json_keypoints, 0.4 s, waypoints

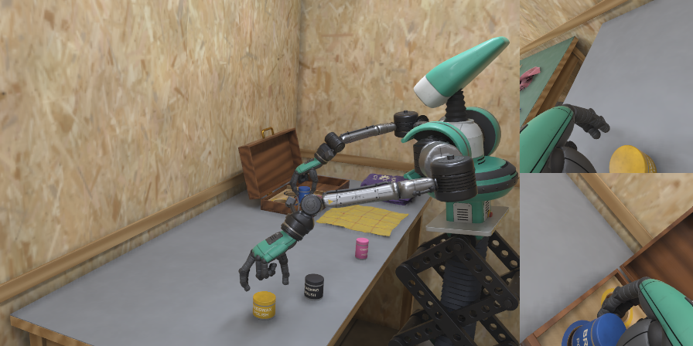R 576 9 83, 0 0 -100, 89 46 0, 36, tips 15 20 124, 24 71 125, 6 72 126, -10 43 56, -22 42 51. L 271 725 90, 0 -1 -100, -65 -76 1, 83, tips 15 2 125, 23 -96 125, 6 -96 125, -10 -40 66, -21 -40 60. Base. Camera -377 1721 690, 54 -80 -26, -82 -57 2
{"right": {"points": [576.6, 9.1, 202.9, 551.4, -4.5, 83.0, 601.5, 21.8, 82.9], "thumb": [14.8, 20.0, 124.3], "index": [23.7, 71.3, 125.1], "middle": [6.4, 71.7, 125.7], "ring": [-9.7, 43.0, 55.8], "little": [-21.9, 41.9, 50.6]}, "left": {"points": [271.3, 725.6, 210.3, 237.5, 685.7, 90.6, 304.0, 764.3, 89.9], "thumb": [15.0, 2.2, 124.6], "index": [23.5, -95.8, 125.4], "middle": [6.0, -95.8, 125.0], "ring": [-9.6, -40.2, 65.9], "little": [-20.9, -39.5, 59.5]}, "base": [0.0, 0.0, 0.000]}

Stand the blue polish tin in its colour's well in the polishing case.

{"right": {"points": [575.9, 9.2, 195.9, 557.2, -1.0, 75.9, 594.3, 18.5, 75.8], "thumb": [15.3, 34.4, 121.5], "index": [22.9, 65.1, 124.0], "middle": [6.2, 63.5, 123.5], "ring": [-9.8, 43.2, 55.6], "little": [-21.3, 41.1, 51.2]}, "left": {"points": [271.1, 725.6, 210.3, 237.4, 685.9, 90.6, 303.9, 764.2, 89.9], "thumb": [15.0, 2.1, 124.6], "index": [23.5, -95.7, 125.5], "middle": [6.2, -95.9, 125.8], "ring": [-9.6, -39.5, 65.2], "little": [-20.7, -39.5, 59.6]}}
